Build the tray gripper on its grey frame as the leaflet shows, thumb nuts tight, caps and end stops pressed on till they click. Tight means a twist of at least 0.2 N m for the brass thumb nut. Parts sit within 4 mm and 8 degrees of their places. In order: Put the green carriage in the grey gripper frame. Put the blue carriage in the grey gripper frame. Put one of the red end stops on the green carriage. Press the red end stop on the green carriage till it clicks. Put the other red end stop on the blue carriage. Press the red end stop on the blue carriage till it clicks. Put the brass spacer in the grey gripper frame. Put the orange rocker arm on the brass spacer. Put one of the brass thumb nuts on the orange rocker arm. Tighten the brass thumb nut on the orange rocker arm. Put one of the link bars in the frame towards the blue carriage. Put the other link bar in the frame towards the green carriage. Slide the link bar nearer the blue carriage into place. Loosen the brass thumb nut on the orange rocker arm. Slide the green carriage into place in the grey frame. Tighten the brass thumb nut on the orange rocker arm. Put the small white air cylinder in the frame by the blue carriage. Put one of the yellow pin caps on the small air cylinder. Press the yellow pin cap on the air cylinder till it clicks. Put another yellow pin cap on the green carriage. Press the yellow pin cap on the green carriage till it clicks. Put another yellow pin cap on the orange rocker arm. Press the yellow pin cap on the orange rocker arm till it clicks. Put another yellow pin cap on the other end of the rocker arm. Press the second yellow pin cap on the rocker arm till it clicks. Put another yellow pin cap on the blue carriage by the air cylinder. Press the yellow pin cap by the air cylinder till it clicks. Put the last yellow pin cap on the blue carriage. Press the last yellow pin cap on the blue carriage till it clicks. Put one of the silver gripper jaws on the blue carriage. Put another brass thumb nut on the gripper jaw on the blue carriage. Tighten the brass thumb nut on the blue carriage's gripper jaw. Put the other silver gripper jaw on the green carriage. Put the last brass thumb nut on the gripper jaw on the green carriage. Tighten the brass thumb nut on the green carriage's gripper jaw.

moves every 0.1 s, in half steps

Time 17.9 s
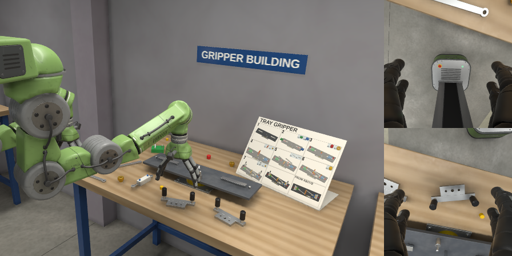C519 R492634508500600500404500528126t518426647i518574647m482574647r482426647e437590456 L378634537500600500596500472126t518574647i518426647m482426647r482574647e333596480

R497498499 L497498499
R497492499 L497494499
R497480499e501482502 L497482499e501484502
R497464497e501468502 L497466499e501468502
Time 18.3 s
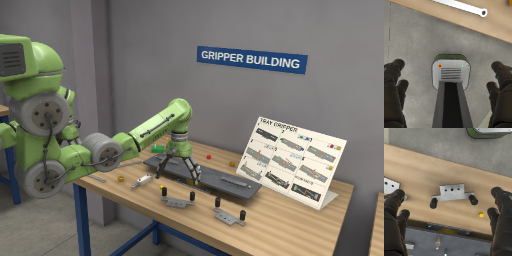C519 R492631508500600500404500528126t518426647i518574647m482574647r482426647e437588456 L378631537500600500596500472126t518574647i518426647m482426647r482574647e333595480

R497450497e501456502 L497450497e501454502
R498448496e501454502 L497448497e501452502
R497452499e501454502 L497454497e501454502
R497454499e501454502 L497454499e501454502
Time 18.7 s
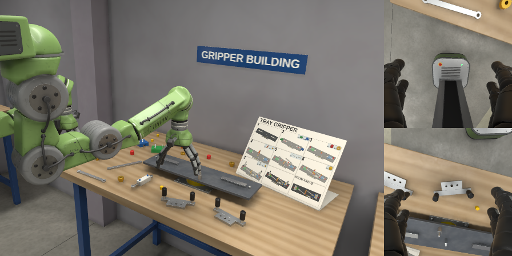C519 R492621507500600500404500528126t518426647i518574647m482574647r482426647e438578456 L378621537500600500596500472126t518574647i518426647m482426647r482574647e333585480

R497454499e501456502 L497454499e501456502
R497460499e501460502 L497460499e501460502
R497470499e498466501 L497472499e498468501
Re498482501 Le500484500
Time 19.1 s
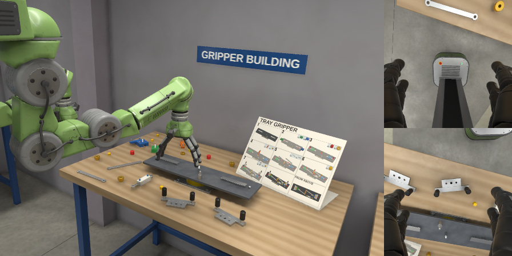C519 R492613508500600500404500528126t518426647i518574647m482574647r482426647e437569456 L378613537500600500596500472126t518574647i518426647m482426647r482574647e333576480

hold
hold
hold
hold
hold
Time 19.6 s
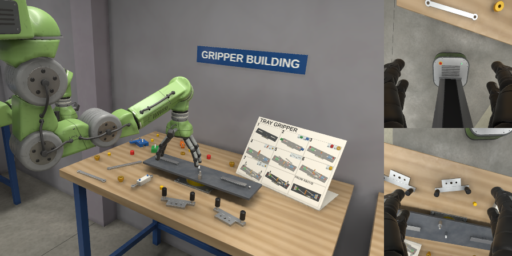C519 R492614508500600500404500528126t518426647i518574647m482574647r482426647e437569456 L378613537500600500596500472126t518574647i518426647m482426647r482574647e333576480

B504499498
B511498495
B519497491
B526497488
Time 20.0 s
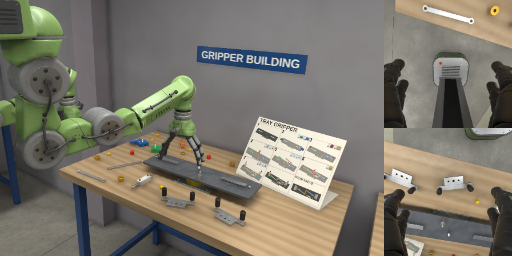C519 R495613509500600500405500530126t518426647i518574647m482574647r482426647e440569459 L382613541500600500595500470126t518574647i518426647m482426647r482574647e335576484

B533495486
B539494483
B544493480
B548493478
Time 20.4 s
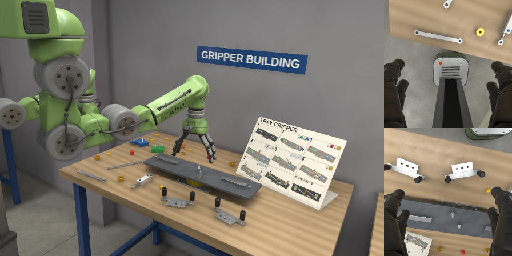C519 R508613519500600500406500535126t518426647i518574647m482574647r482426647e448569469 L397613556500600500594500465126t518574647i518426647m482426647r482574647e346576500

B551492477
B553491476
B555491475
B555491475
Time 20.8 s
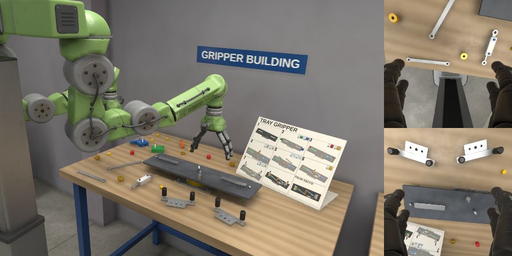C519 R525613528500600500409500542126t518426647i518574647m482574647r482426647e462569483 L417613574500600500591500458126t518574647i518426647m482426647r482574647e361576521

B554491475
B553491476
B550492477
B546493479
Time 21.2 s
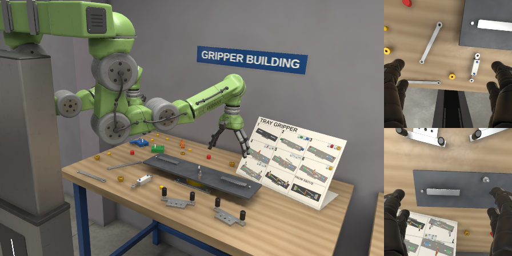C519 R542614536500600500412500548126t518426647i518574647m482574647r482426647e476569496 L438614589500600500587500452126t518574647i518426647m482426647r482574647e379576541

B542494481
B536495484
B530495487
B523496490
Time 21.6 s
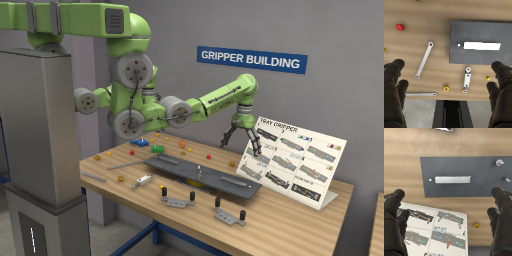C519 R554614541500600500415500552126t518426647i518574647m482574647r482426647e486569504 L452614599500600500585500448126t518574647i518426647m482426647r482574647e391576554

B516498493
B508499496
hold
hold
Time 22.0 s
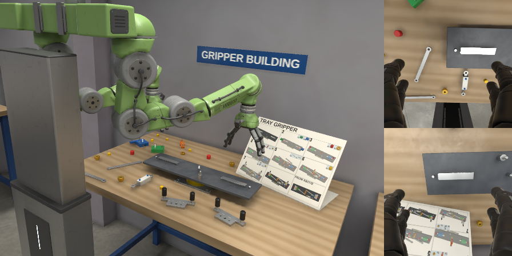C519 R556613542500600500415500553126t518426647i518574647m482574647r482426647e489569506 L455613601500600500585500447126t518574647i518426647m482426647r482574647e395576558

hold
hold
hold
R483500492500498500500 L500500522500482500500t500497500i500503500m500503500r500497500
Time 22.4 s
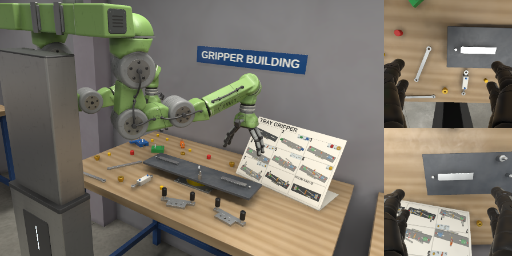C519 R556613542500600500415500553126t518426647i518574647m482574647r482426647e490569507 L455613601500600500585500448126t518574647i518426647m482426647r482574647e395576558

R465502478500496500500e471520484 L500500541500464500500t500492500i500509500m500509500r500491500e507500512
R452514468500494500500 L498498557500448500500t500488500i500512500m500512500r500488500
R447532468500492500500 L496496569500438500500t500489500i500511500m500511500r500489500
R459550476500490500500e472520486 L498496577502432499500t500492500i500511500m500511500r500489500e524488546
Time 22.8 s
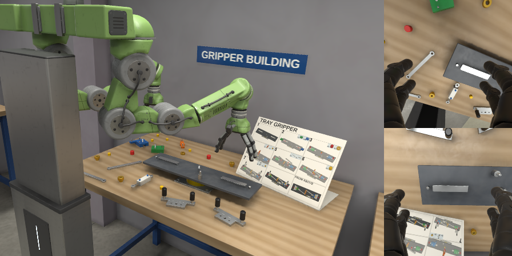C519 R546618536501600500413501549126t518426647i518574647m482574647r482426647e481574502 L455613614499600499599501486105t518561647i518439647m482439647r482561647e400575565

R477558488498492501500 L500500578502432499500t500494500i500511500m500511500r500489500e521480545
R491550495500494500500e492516497 L503504579502430499500t500495500i500511500m500511500r500489500e520486548
R497536499 L502510577502430499500t500494500i500510500m500510500r500490500
R500516500 L501516575502432499500t500493500i500504500m500504500r500496500
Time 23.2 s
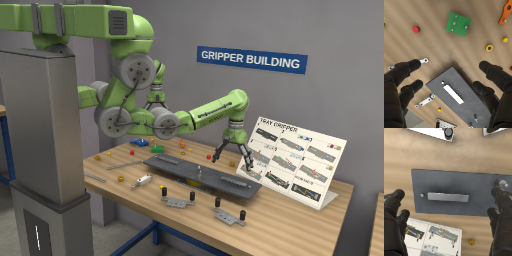C519 R545628535500600500411500545126t518426647i518574647m482574647r482426647e477578500 L456615631499600499593501537086t518553647i518452647m482452647r482548647e405572576

L500524572504432498500t500492500i500503500m500503500r500497500
R495498498500500500500 L499534565504430498500t500501500i500506500m500506500r500494500
L497544560504430498500t500492500i500521498m500521498r500479498
L499556548504430498500t500499500i500500499m500500499r500500499
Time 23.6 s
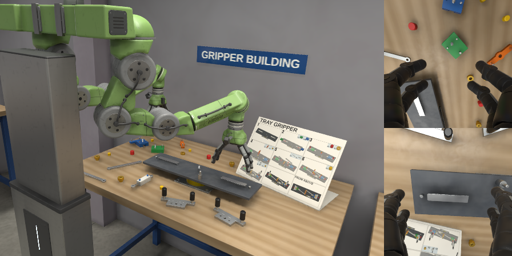C519 R545628535500600500411500545126t518426647i518574647m482574647r482426647e477579500 L456624645499600499562501579067t518547647i518464646m482464646r482536646e409575586

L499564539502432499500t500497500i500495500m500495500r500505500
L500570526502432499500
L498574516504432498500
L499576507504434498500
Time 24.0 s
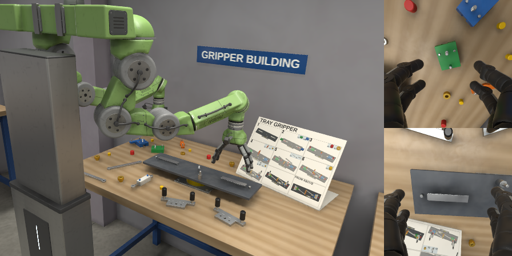C519 R545628535500600500411500545126t518426647i518574647m482574647r482426647e477579500 L456639651499600499516501599076t518547647i518455647m482455647r482545647e410581590

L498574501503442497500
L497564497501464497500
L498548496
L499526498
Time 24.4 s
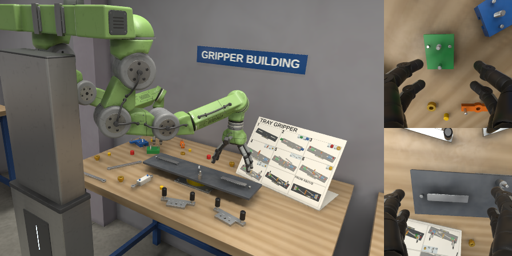C519 R545628535500600500411500545126t518426647i518574647m482574647r482426647e477578500 L456651651500600499494501600076t518547647i518455647m482455647r482545647e409586590

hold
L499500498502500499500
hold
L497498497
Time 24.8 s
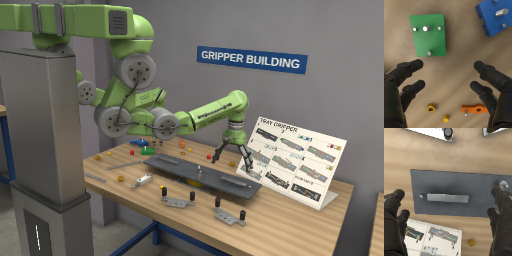C519 R545628535500600500411500545126t518426647i518574647m482574647r482426647e477578500 L456652651500600500494500600076t518547647i518455647m482455647r482545647e409586590

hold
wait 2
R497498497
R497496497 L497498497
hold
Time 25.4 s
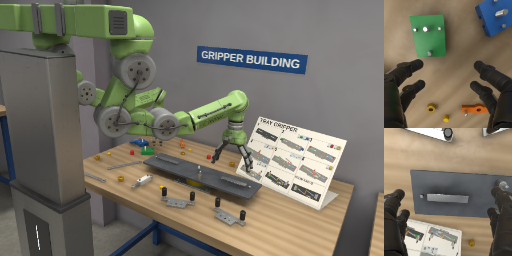C519 R545628535500600500411500545126t518426647i518574647m482574647r482426647e477578499 L456652651500600500494500600076t518547647i518455647m482455647r482545647e409587590

hold
L497498499
hold
L488498492
L474498480500496500500
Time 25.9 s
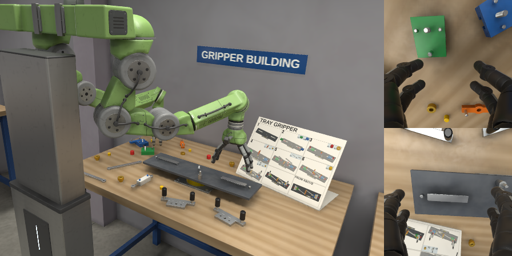C519 R545628535500600500411500545126t518426647i518574647m482574647r482426647e477578499 L455652651500600500494500600076t518547647i518455647m482455647r482545647e408587589

L459498470500494500500
L450498463500492500500
L451498466500492500500
L461500475500494500500
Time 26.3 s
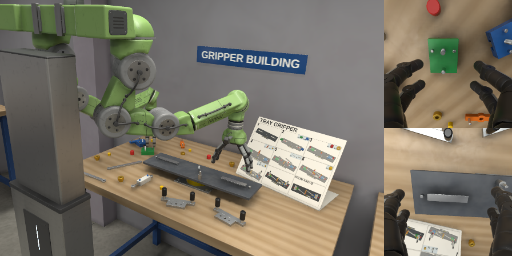C519 R545628534500600500411500545126t518426647i518574647m482574647r482426647e477578499 L446651644500600500488500599076t518547647i518455647m482455647r482545647e401595581

L476500484
hold
hold
hold
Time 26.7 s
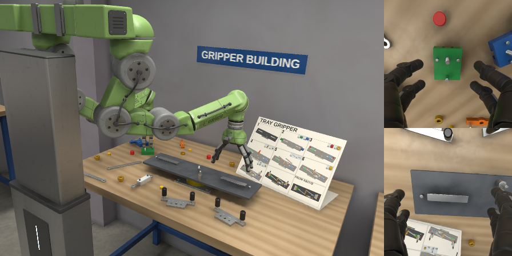C519 R545628535500600500411500545126t518426647i518574647m482574647r482426647e477578500 L444652642500600500487500599076t518547647i518455647m482455647r482545647e399596579

hold
L497518497
L497538497
L498546496
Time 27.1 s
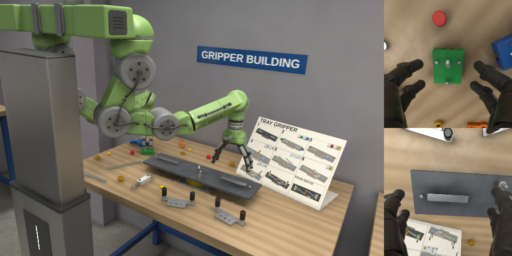C519 R545628534500600500411500545126t518426647i518574647m482574647r482426647e477578499 L443656642500600500487500599076t518547647i518455647m482455647r482545647e399597579

L499544498500500500500
L497534499
L497522499
hold
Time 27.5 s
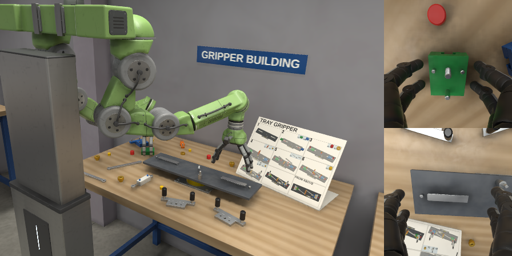C519 R545628535500600500411500545126t518426647i518574647m482574647r482426647e477578499 L443663642500600500487500599076t518547647i518455647m482455647r482545647e399599579

hold
L499498498
hold
hold
hold
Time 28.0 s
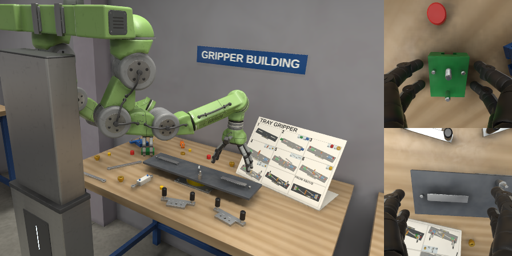C519 R545628535500600500411500545126t518426647i518574647m482574647r482426647e477578499 L444664642500600500487500599076t518547647i518455647m482455647r482546647e399599579

Lt500495500i500505500m500505500r500495500
hold
Li500505500m500505500r500495500
Lt500495500i500505500m500505500r500495500
Li500505500m500505500r500495500
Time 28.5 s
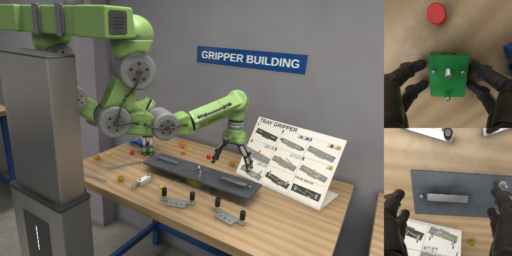C519 R545628535500600500411500545126t518426647i518574647m482574647r482426647e477578499 L444664642500600500487500599065t518541647i518460647m482460647r482540647e399599579

Lt500495500i500505500m500505500r500495500
Lt500495500i500505500m500505500r500495500
Lt500495500i500505500m500505500r500495500
Lt500494500i500505500m500505500r500495500
Lt500498500i500502500m500502500r500498500
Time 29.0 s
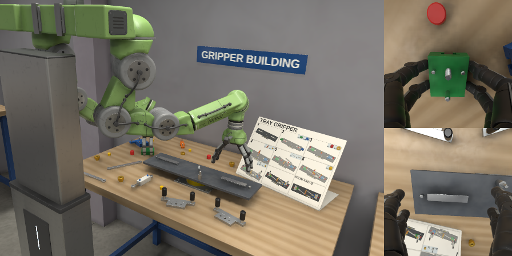C519 R545628535500600500411500545126t518426647i518574647m482574647r482426647e477578499 L444664642500600500487500599051t518533647i518466647m482466647r482534646e399599579

Lt500488497i500517496m500517496r500483496
Lt500478493i500532490m500532490r500469490
Lt500471490i500541484m500541484r500459484
Lr500461485
L497490499
L497478499
L499460498500504500500
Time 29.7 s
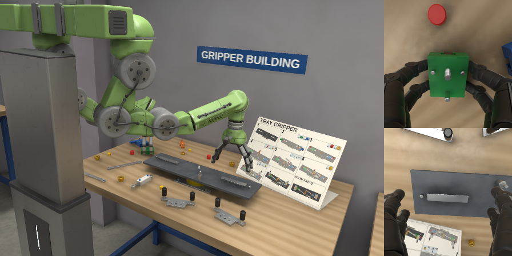C519 R545628535500600500411500545126t518426647i518574647m482574647r482426647e477578499 L443662642500600500487500599049t518532646i518467646m482467646r482532646e399599579

L500438494500512500500
L506424478500522500500
L513424453500532500500
L521438431500538500500
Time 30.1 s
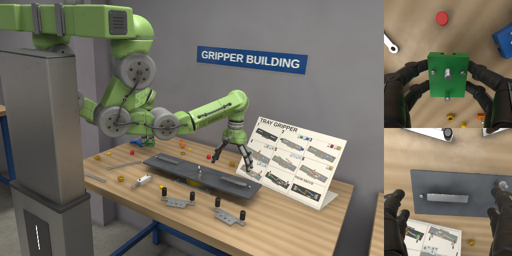C519 R545628535500600500411500545126t518426647i518574647m482574647r482426647e477578499 L445648637500600500502500600049t518532646i518467646m482467646r482532646e398597576

L524460414498540501500
L528480406499540503500
L529492403498540501500
L528500406498540501500
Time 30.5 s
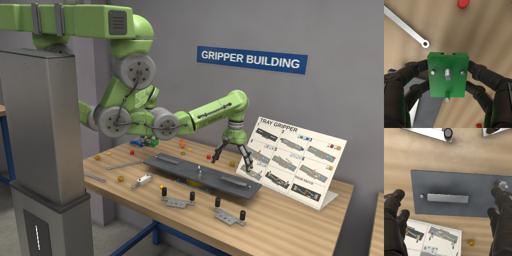C519 R545628534500600500411500545126t518426647i518574647m482574647r482426647e477578500 L451643618500600501531499595049t518532646i518467646m482467646r482532646e397598565

L524504412498536501500
L518508429498530501500
L511512454497520499500
L505512476499512498500
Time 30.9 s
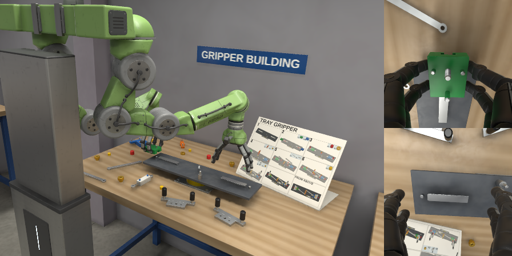C519 R545628534500600500411500545126t518426647i518574647m482574647r482426647e477578500 L455645603500600500551500586049t518532646i518467646m482467646r482532646e395599558

L502506490
L498500496
L497498499498500501500
hold
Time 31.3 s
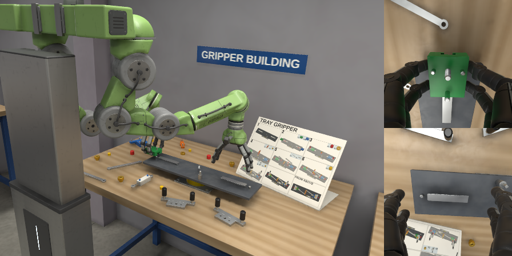C519 R545628535500600500411500545126t518426647i518574647m482574647r482426647e477578500 L456646601500600500553500585049t518532646i518467646m482467646r482532646e395600557

hold
L497512499
L499526498
L502526499
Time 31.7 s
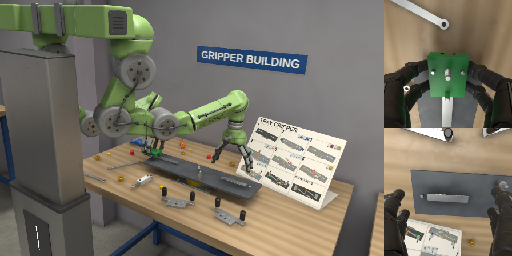C519 R545628534500600500411500545126t518426647i518574647m482574647r482426647e477578500 L456649601499600499553501585049t518532646i518467646m482467646r482532646e395601557

L503518497
L508508492
L511500491
L511498491
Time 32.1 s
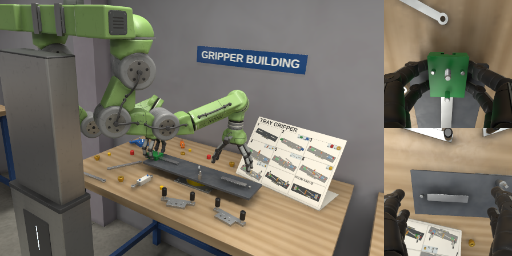C519 R545628535500600500411500545126t518426647i518574647m482574647r482426647e477578500 L458651600500600499553501585049t518532646i518467646m482467646r482532646e396602557

L511498489
hold
hold
hold
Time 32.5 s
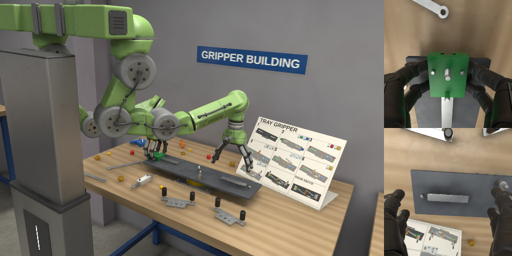C519 R545628535500600500411500545126t518426647i518574647m482574647r482426647e477578500 L460651599500600500553501585049t518532646i518467646m482467646r482532646e396602557

L519498488
L539498475
L551498466
L552498465
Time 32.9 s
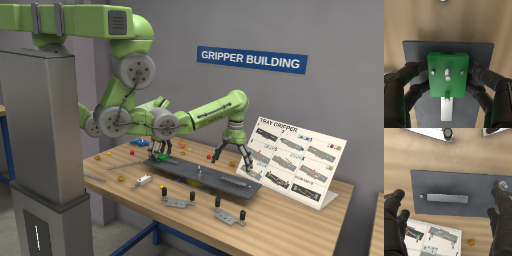C519 R545628535500600500411500545126t518426647i518574647m482574647r482426647e477578500 L467651595499600500553501585049t518532646i518467646m482467646r482532646e401601557

L545498468
L535498474
L518498486
hold
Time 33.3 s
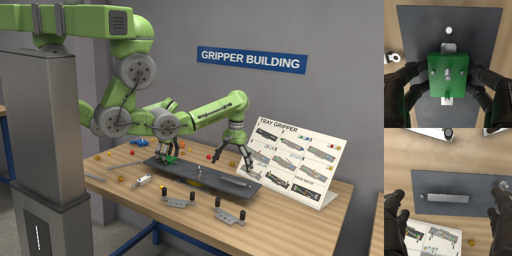C519 R545628534500600500411500545126t518426647i518574647m482574647r482426647e477578500 L475651590499600500553501585049t518532646i518467646m482467646r482532646e406599557

hold
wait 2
Lt500486497i500522495m500521495r500479495
Lt500501500i500501500m500501500r500499500
L497500499i500499500m500499500r500501500
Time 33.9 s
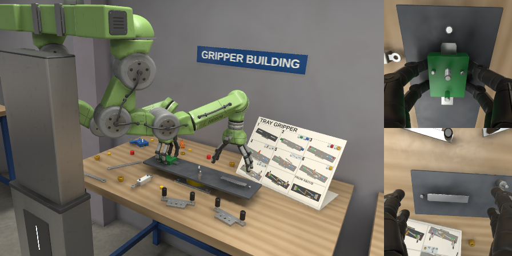C519 R545628534500600500411500545126t518426647i518574647m482574647r482426647e477578500 L475651590500600500553501585052t518534647i518466647m482466647r482534646e406600557

Lt500501500i500499500m500499500r500501500
Lt500501500i500499500m500499500r500501500
Lt500502500i500498500m500498500r500502500
Lt500508500i500492500m500492500r500508500
Li500493500m500493500
Lt500505500i500495500m500495500r500505500
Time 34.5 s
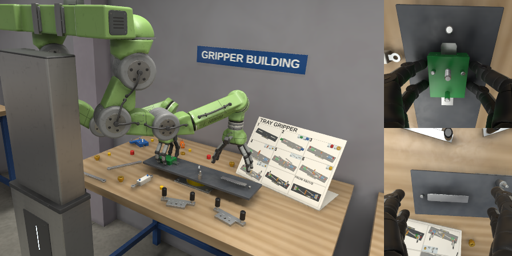C519 R545628535500600500411500545126t518426647i518574647m482574647r482426647e477578500 L475652590500600499553501585066t518541647i518459647m482459647r482541646e406600557

hold
hold
hold
L498474501502496499500t500504500i500496500m500496500r500504500
L496450506502486499500
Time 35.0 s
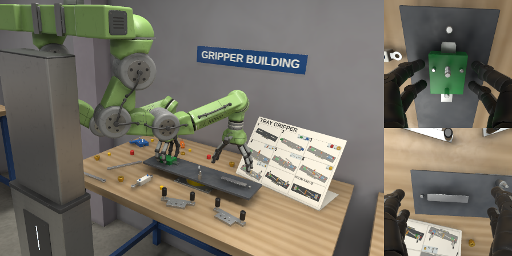C519 R545628535500600500411500545126t518426647i518574647m482574647r482426647e477578500 L475648590500600500551500586072t518544647i518456647m482456647r482544646e406599557

L485444521500466500500
L473448540498448501500
R496498500 L467458555500438500500
L462472568500436500500
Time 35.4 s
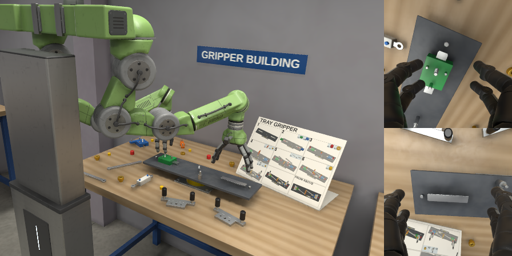C519 R545628534500600500411500545126t518426647i518574647m482574647r482426647e477578499 L470638599500600500514500599076t518546647i518454647m482454647r482546646e406596560

L459484572500434500500
L459490572500434500500
L459494572501436502500
L459498572501436502500
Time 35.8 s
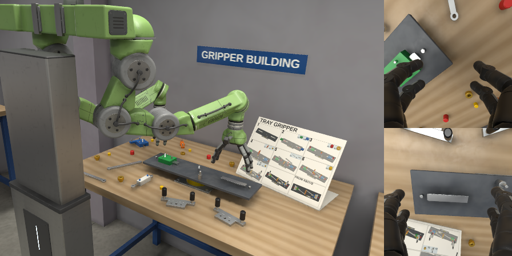C519 R545628535500600500411500545126t518426647i518574647m482574647r482426647e477578499 L461636615500600500466500594076t518546647i518454647m482454647r482546646e404596567

L458500570500436500500
L457498573500436500500
L457498573500436500500
L459498572503434501500
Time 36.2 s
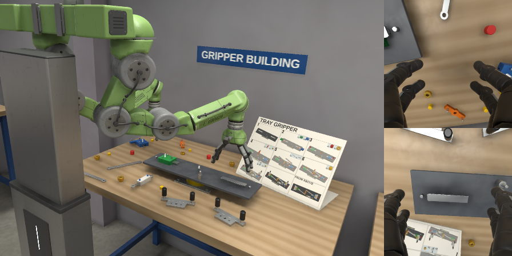C519 R545628535500600500411500545126t518426647i518574647m482574647r482426647e477578499 L453637631500600499426501567076t518546647i518454647m482454647r482546646e403595575

L458498570503436501500
L458498570502436499500
L459500572500436500500
L459502572500434500500
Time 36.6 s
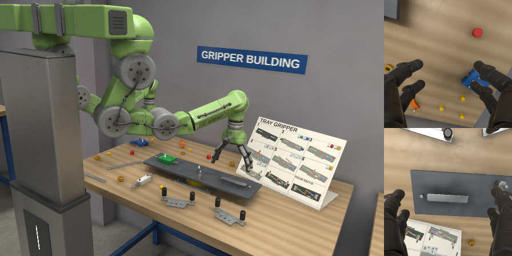C519 R545628535500600500411500545126t518426647i518574647m482574647r482426647e477578499 L444637647500600499403500524076t518546647i518454647m482454647r482546646e402593584

L458504570503434501500
L458508570503436501500
L460516569502436499500
L462526564502436499500
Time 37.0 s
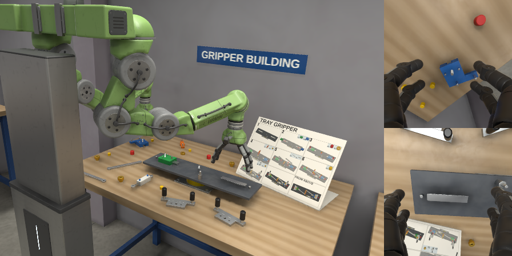C519 R545628535500600500411500545126t518426647i518574647m482574647r482426647e477578499 L436640662500600499403499475076t518546647i518454647m482454647r482546646e401589594

L470540552502438499500
L476550536502444499500
L487548516504460498500
L495538504504478498500
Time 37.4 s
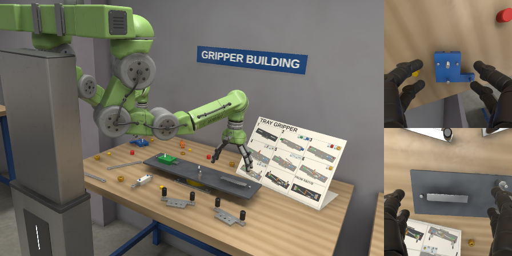C519 R544628535500600500411500545126t518426647i518574647m482574647r482426647e477578499 L432650669500600499418499443076t518546647i518454647m482454647r482546646e399587600

L501520497502492499500
hold
hold
hold
